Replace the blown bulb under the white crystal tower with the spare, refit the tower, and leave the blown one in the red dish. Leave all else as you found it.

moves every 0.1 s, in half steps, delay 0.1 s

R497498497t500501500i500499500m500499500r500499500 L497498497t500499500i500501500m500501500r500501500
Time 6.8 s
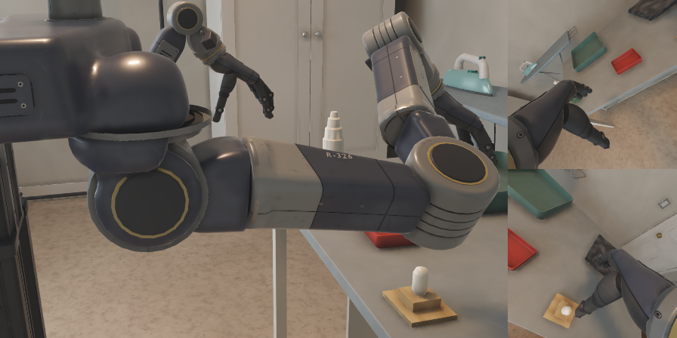C518 R579574468500600500596500529096t515488623i521606624m504606625r487607622l472604602e552554388 L495569550500600500404500471096t515512623i521394624m504394625r487393622l472396602e425579537

R500500486t500504501i500498501r500498500l500499501 Lt500496501i500502501r500503500l500502501
R505504468500496500500t500511503i500495502m500496501r500496500l500496502 Lt500486503i500507502m500504500r500505500l500503502
R513510442500494500500t500505501i500496501m500499500r500496500 L500498497t500496501i500504501m500501500
R516514420500492500500t500509502i500494502m500498500r500494500l500496502 Li500502500m500501500r500501500l500499499
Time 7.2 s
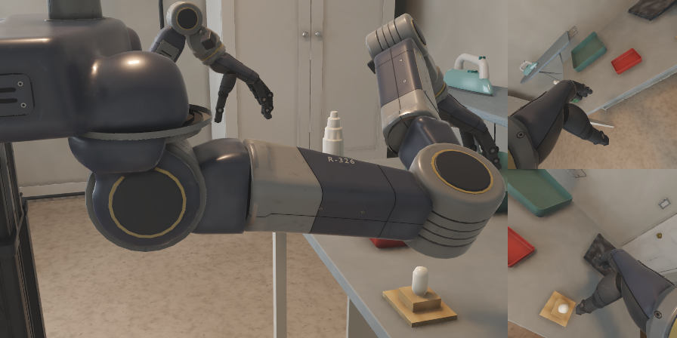C518 R580575464500600499595500531094t515494625i521603625m504604626r488603622l472602604e552555385 L494569550500600500404499471092t515504625i521399626m504396625r488397622l472398603e425579536

R519516405501490501500t500501499i500500499m500497499r500497500l500501500e498530409 Lt500502500i500499500m500501500r500503500l500503501
R521518401501490501500t500501499i500501499m500495500r500495500l500501500e491528405 Lt500492501i500503501m500503500r500505500l500504502
R521518401500490500500t500500499i500495499m500490500r500495500l500495503e483532408 Lt500497500i500505500m500504500r500504500
R519516405500490500500t500503499m500495500l501493504e477532416 Li500504500m500505500r500504500l500501500
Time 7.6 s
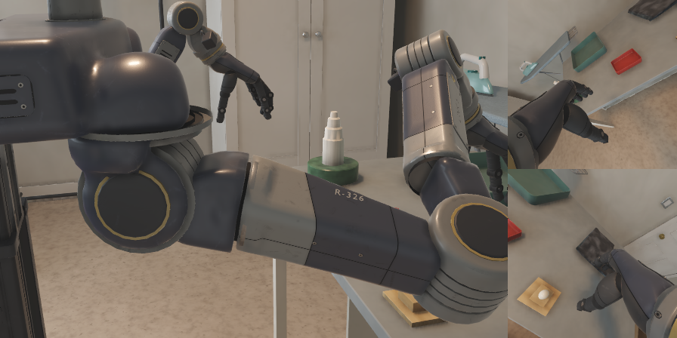C518 R584578446500600500593500537086t515498625i521597627m504601625r488599622l472601604e552562366 L495568550499600500404499471091t515504625i521399626m504397625r488400622l472403606e425579537

R516514420500492500500t500505500m500495500r500495500l501493503e477526430 Lt500501499i500501499m500505500r500504500l500501500
R512510438500494500500i500501499m500495500r500496500 Lt500499499i500502499m500505500r500504500
R506506460500496500500m500499500l500499501 Lt500497500i500503500m500505500r500504500l499500500
R503502477t500511500i500496500m500498500r500498500 Lt500497500i500504500m500505500l499499500
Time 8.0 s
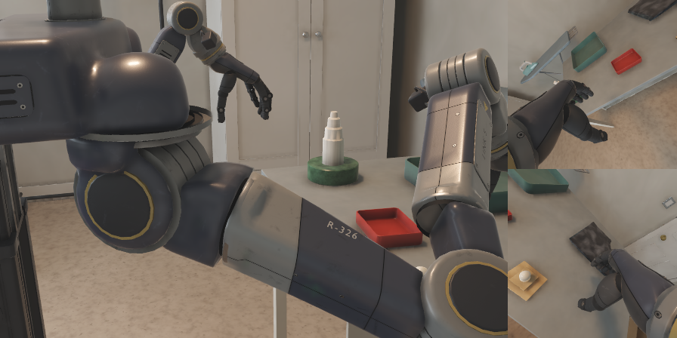C518 R588582428500600501590500543075t515502624i521592626m504592625r488592622l473591608e547568350 L495568550500600500404499471081t515501625i521405625m504404625r488406622l473408608e425579537

R502502487t500501500i500498500m500498500 Lt500492501i500504501m500503500
Rt500507500i500498500m500496500 Lt501480500i500510501m500505500
Rt500495500m500498500 Lt500496500i500502500m500502500
Lt500488499i500507500m500505500
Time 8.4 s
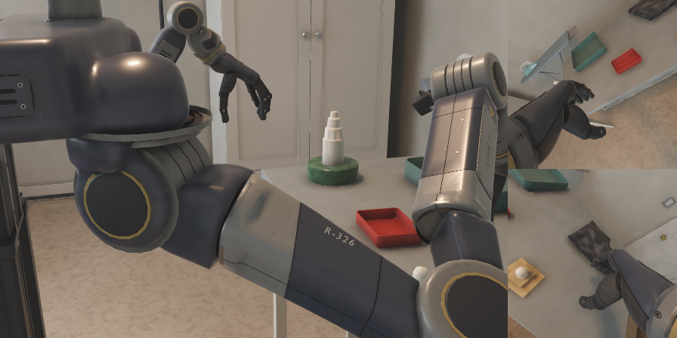C518 R589582426500600500590500543067t515508625i521590626m504590625r488591622l473593608e545569348 L495568550499600500404499471062t516488625i521413626m504409625r488408622l472407608e425579537

Lt499511499i500495499m500499500
R499498499
L497498497
R497498497 L496496496
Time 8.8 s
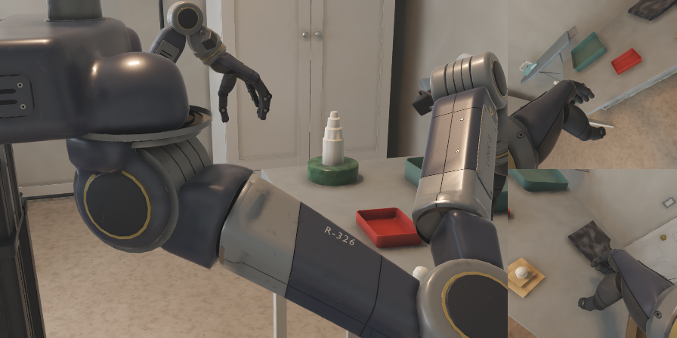C518 R589582426500600500590500543071t515503625i521590626m504590625r488591622l473593608e545569348 L495568550500600500404499471070t515495624i521410626m504410625r488408622l472407608e425579537

hold
hold
hold
hold
R499498499 B501504500
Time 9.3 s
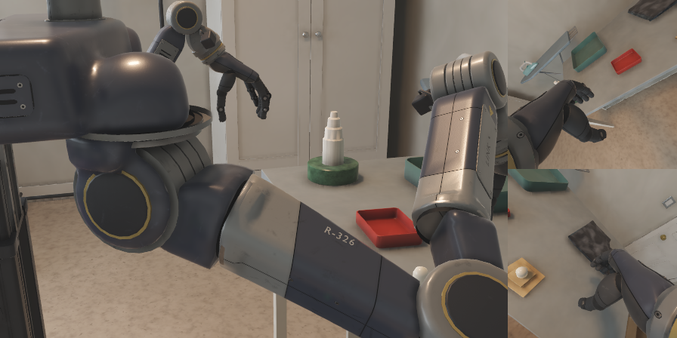C518 R588582426500600500590500543071t515503625i521590626m504590625r488591622l473593608e545569348 L494568550500600500404499471073t515497624i521409625m504409625r488408622l472407608e425579537

B502509499
B503516499
B503522499
L497502503 B504528499
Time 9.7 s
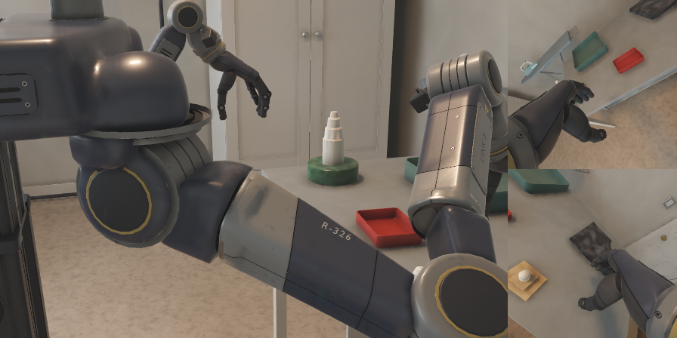C518 R588582430500600501590500543071t515503625i521590626m504590625r488591622l472593608e545569352 L494568554499600500404499471073t515497624i521409625m504409625r488408622l472407608e425579540

B506533498
B507539498
B508544498
B508548497
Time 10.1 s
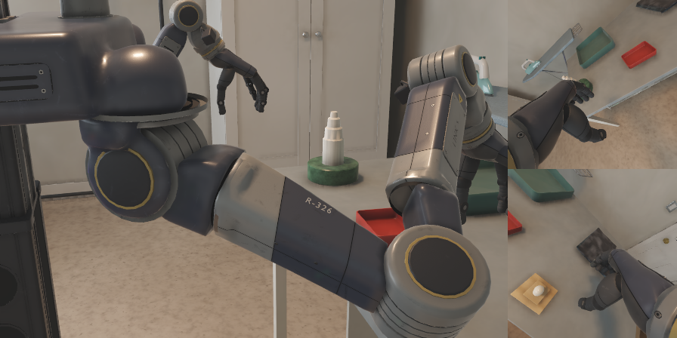C518 R586582445500600501591500542071t515503625i521590626m504590625r488591622l472593608e543569366 L493568570499600500404499472073t515497624i521409625m504409625r488408622l472407608e423579555

B509552497
B510557497
B511560497
B511563496
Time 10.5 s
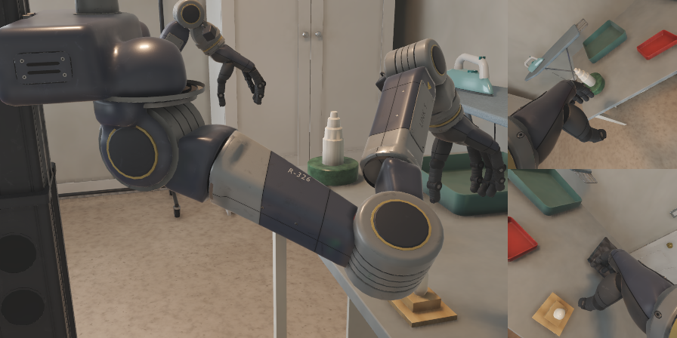C518 R583582468500600501591500542071t515503625i521590626m504590625r488591622l472593608e539569388 L491568593500600500404500472073t515497624i521409625m504409625r488408622l472407608e422579578

B511565496
B511567496
B512568497
B512569497
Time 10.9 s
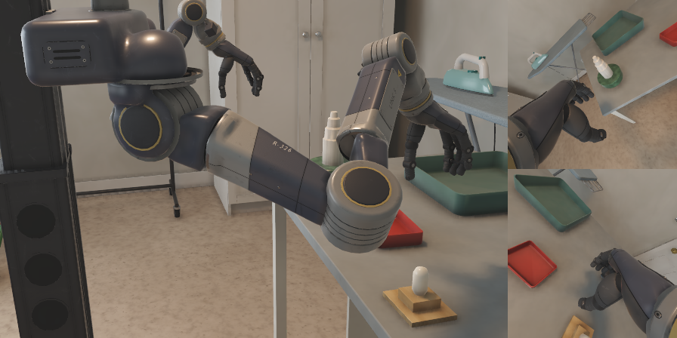C518 R580582496500600500591500541071t515503625i521590626m504590625r488591622l472593608e535569415 L490568622499600500404499474073t515497624i521409625m504409625r488408622l472407608e420579607

B512569496
B512568496
B512567496
B512566496
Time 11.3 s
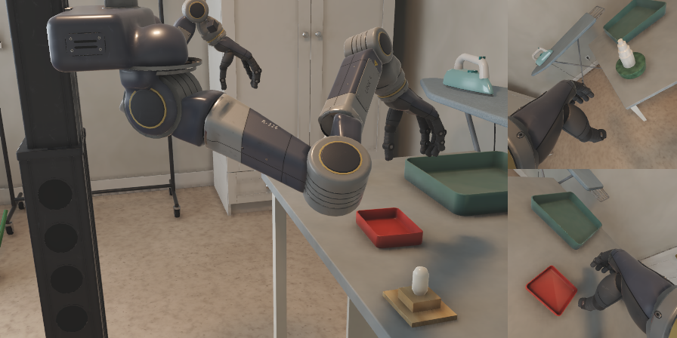C518 R577582525500600500592500540071t515503625i521590626m504590625r488591622l472593608e532569445 L488568652500600500403499475073t515497624i521409625m504409625r488408622l472407608e419579638

B511564496
B510562497
B510558497
B510554497
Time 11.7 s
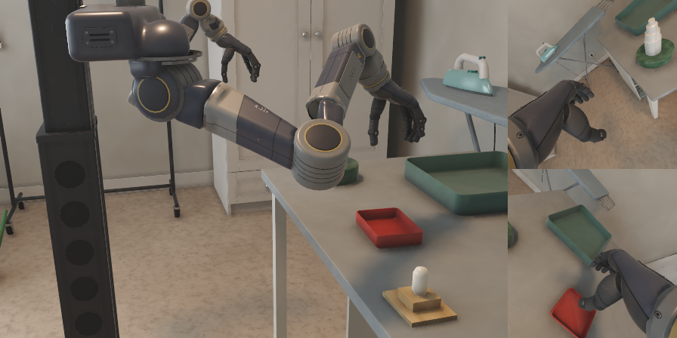C518 R575582552500600500592500539071t515503625i521590626m504590625r488591622l472593608e528569473 L487568680499600500403499476073t515497624i521409625m504409625r488408622l472407608e417579667

B509550497
R500500494 B508546498
B507541498
B506536498
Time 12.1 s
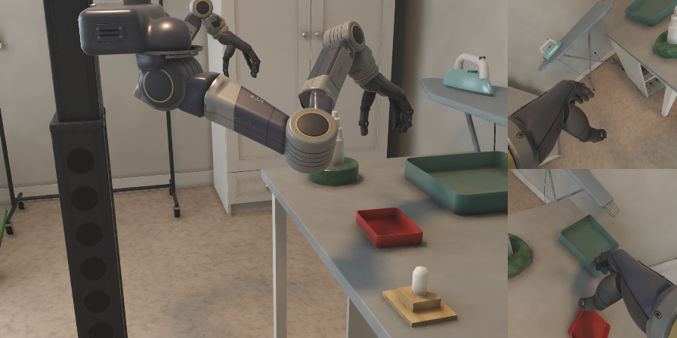C518 R574582572500600500593500538071t515503625i521590626m504590625r488591622l472593608e526569495 L487568702499600500403499477073t515497624i521409625m504409625r488408622l472407608e417579690

B505531498
B504525499
B503518499
B502512499
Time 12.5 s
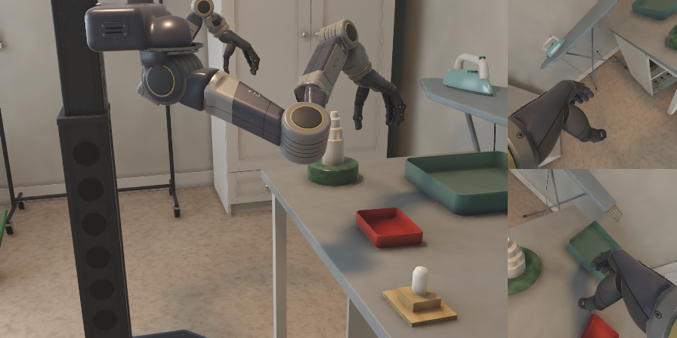C518 R573582585500600500593500537071t515503625i521590626m504590625r488591622l472593608e525569508 L486568714500600500403499477073t515497624i521409625m504409625r488408622l472407608e416579704

B501506500
hold
hold
hold
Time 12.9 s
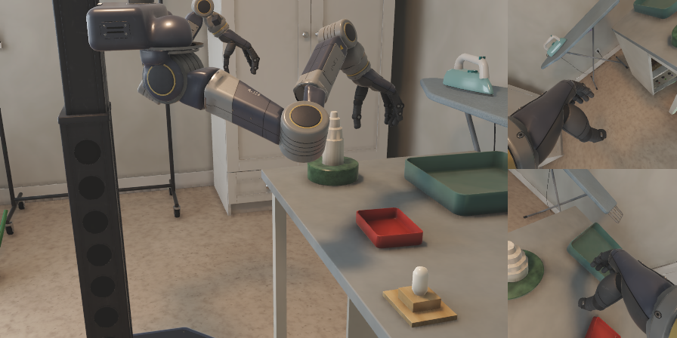C518 R572582586500600500593500537071t515503625i521590626m504590625r488591622l472593608e524569511 L486568716499600500403499477073t515497624i521409625m504409625r488408622l472407608e416579708

hold
hold
E491501
E467505
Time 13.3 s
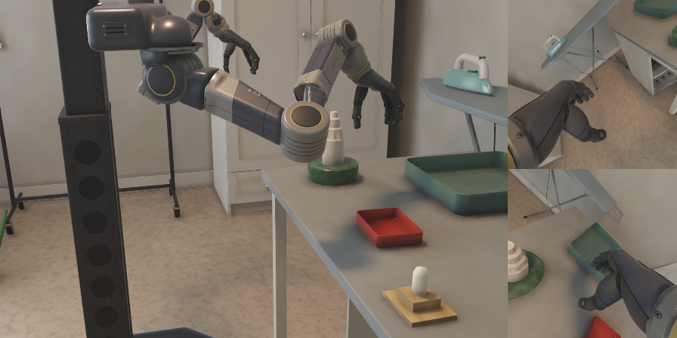C518 R572582587500600500593500537071t515503625i521590626m504590625r488591622l472593608e525569512 L486568716499600500403499477073t515497624i521409625m504409625r488408622l472407608e416579707

E434510
E401515
E379519
E370520
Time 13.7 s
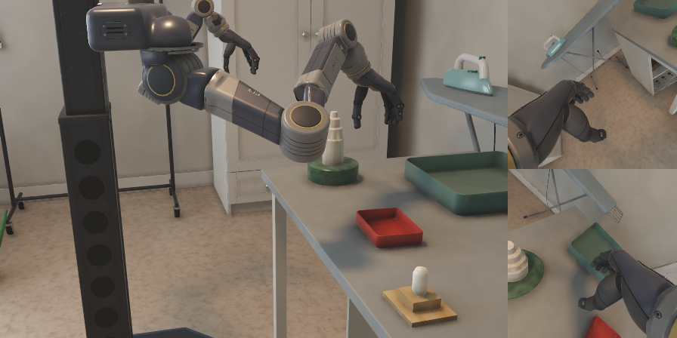C518 R572582586500600500593500537071t515503625i521590626m504590625r488591622l472593608e525569512 L486568716499600500403499477073t515497624i521409625m504409625r488408622l472407608e416579707

E378519
E400515
E434510
hold
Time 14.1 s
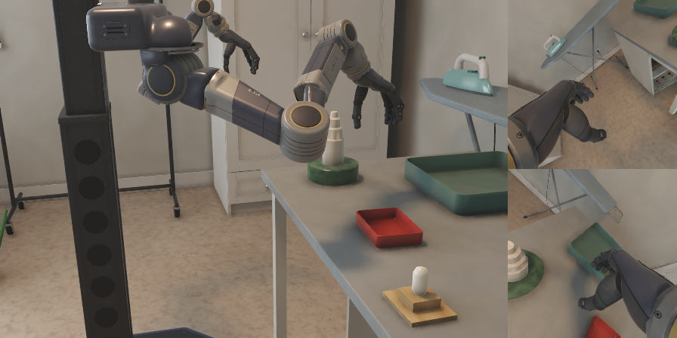C518 R572582586500600500593500537071t515503625i521590626m504590625r488591622l472593608e525569512 L486568716499600500403499477073t515497624i521409625m504409625r488408622l472407608e416579707

hold
hold
hold
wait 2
R490494512i500501500
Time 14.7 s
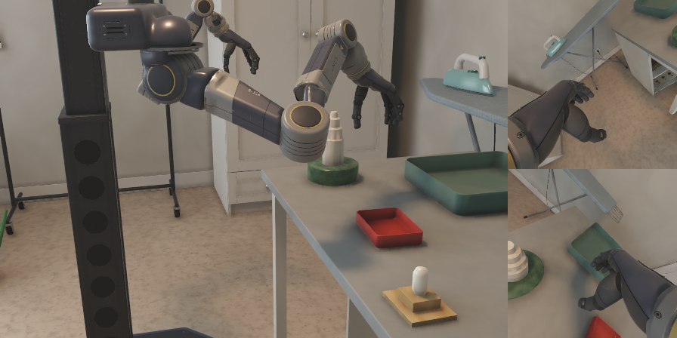C518 R572582586500600500593500537071t515503625i521590626m504590625r488591622l472593608e525569512 L486568716499600500403499477073t515497624i521409625m504409625r488408622l472407608e416579707

R480488529500498500500t500503500m500499500r500499500l500499501
R467480552t500510500i500497500m500497500
R458476567500496500500t500502500i500501500m500499500r500498500l500498501
R453476576t500508500i500496500m500497500e525474557
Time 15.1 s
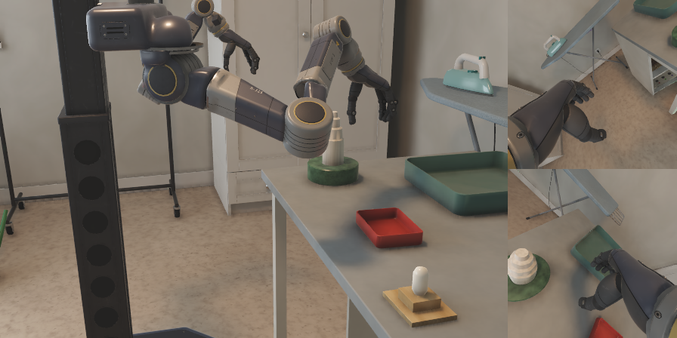C518 R570580591500600500592500538070t515505625i521591626m504589625r488590622l472593608e527567516 L486568716499600500403499477073t515497624i521409625m504409625r488408622l472407608e416579707

R451480578500496500500t500496500i500499500m499500500e524470561
R453486576m499500500r500499500
R456492571500496500500t500496500m500501500
R464496556m501500500l500499500
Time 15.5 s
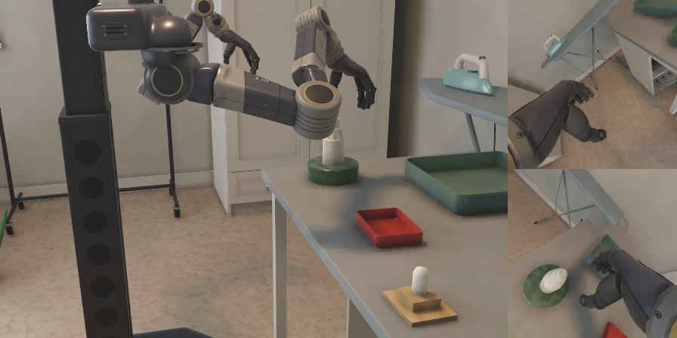C518 R558575610500600500591500541065t515508625i521588626m503587625r488589622l472590609e532561530 L486568716499600500403499477073t515497624i521409625m504409625r488408622l472407608e416579707

R475498536
R485498521
R492498511
R494498503
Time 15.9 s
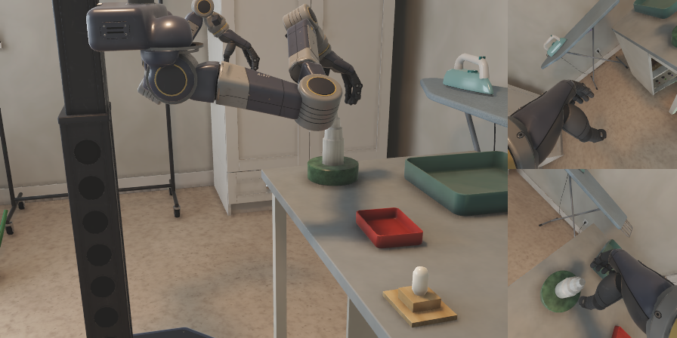C518 R553575620500600500591500542066t515507625i521588626m504588625r488588622l473589609e533560539 L486568716499600500403499477073t515497624i521409625m504409625r488408622l472407608e416579708

hold
hold
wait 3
R499500496
hold
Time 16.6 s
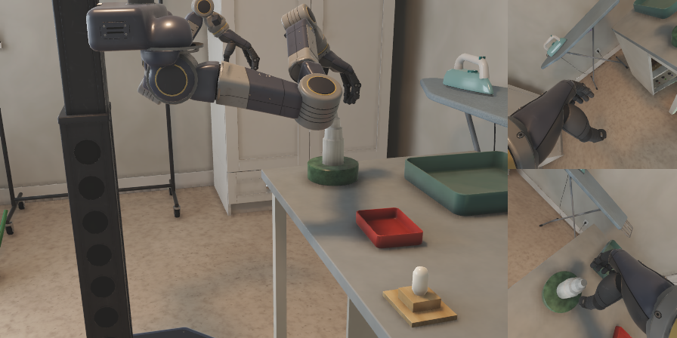C518 R552575621500600500591500542066t515507625i521588626m504588625r488588622l472589609e533560540 L486568716499600500403499477073t515497624i521409625m504409625r488408622l472407608e416579707

hold
hold
R498514498t500501500i500501500m500499500r500498500l500499500
R496532501500498500500t500510500i500497500m500497500r500497500l500498500
R498546500t500502500i500498500e494524489
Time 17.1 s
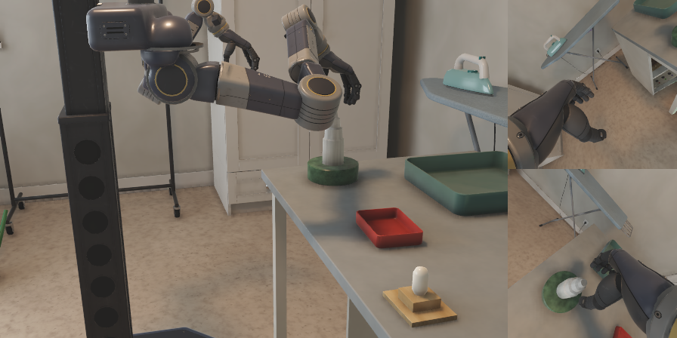C518 R552576621500600500591500542066t515507625i521588626m504587625r488588622l472589609e533561539 L486568716500600500403499477073t515497624i521409625m504409625r488408622l472407608e416579707

R500554498t500502500m500496500r500497500l500497500e492528487
R497558496i500497500e490532485
R497556496t500501500r500497500l500498500
R498546498
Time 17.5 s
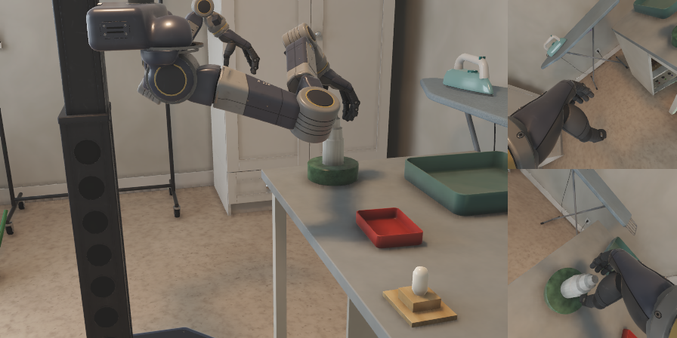C518 R552588621500600500590500543059t515510625i521586626m504583625r488584622l473586609e531567537 L486568716499600500403499477073t515497624i521409625m504409625r488408622l472407608e416579707

R498534498t500504500m500498500l500499500
R500522498t501514498i500495499m500495499
R499512496t500502500i500499500m500499500
Rt500497500i500499500
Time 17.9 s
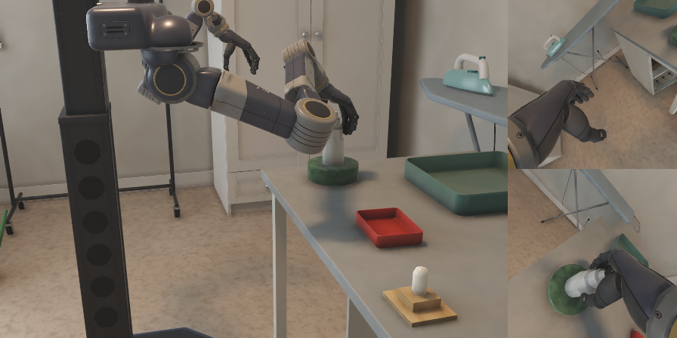C518 R552596621500600500590500543051t515515625i521582626m504581625r488583622l473584609e529572535 L486568716499600500403499477073t515497624i521409625m504409625r488408622l472407608e416579707

Rt499494500
Rt500503500i500496500m500496500r500496500l500495500
Rt500504500m500495500r500495500l500494500
Rt500505500i500500499m500495500r500495500l500494500
